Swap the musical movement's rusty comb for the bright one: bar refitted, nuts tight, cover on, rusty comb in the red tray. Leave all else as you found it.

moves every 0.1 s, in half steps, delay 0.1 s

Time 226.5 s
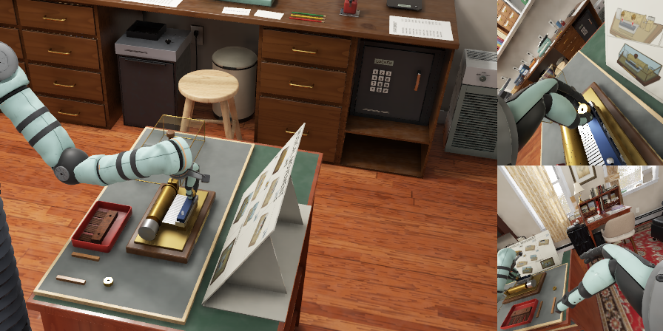C536 R368704457550541576580510441080t513490603i518589604m503590605e252699423 L473748565500600500481500402016t514474604i518446605m503446605e398728559

L497500498500536500500
L498500499500566500500e499534598
L497500498501592498500
L494500498501606498500e498522658
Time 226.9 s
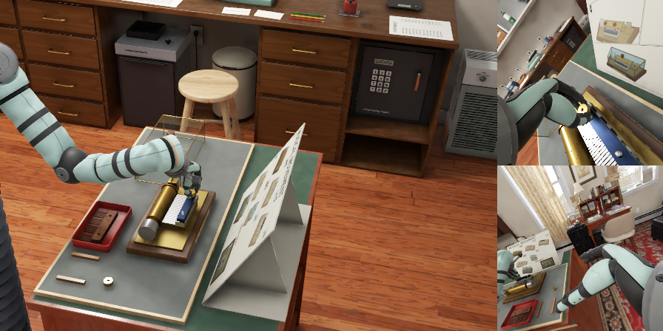C536 R368704456550541576580510441080t513490603i518589604m503590605e252699423 L473748565501600500455500411016t514474604i518446605m503446605e397733568

L496502499500608500500
L496502499501610503500
L494500498499610502500e506458653
L494500498499608502500t499490497
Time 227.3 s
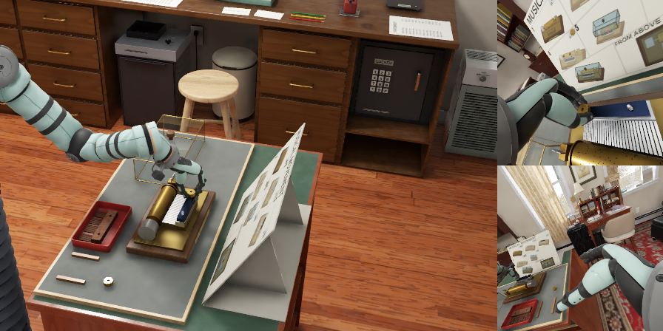C536 R368704457550541576580510441080t513490603i518589604m503590605e252699423 L473749565501600501404501472015t515474604i518446605m503446605e396735598

L496502499499608502500
L496500499499608502500
L497500501498608499500e513460542
L499500502497608501500t501492498i499509497m501506498
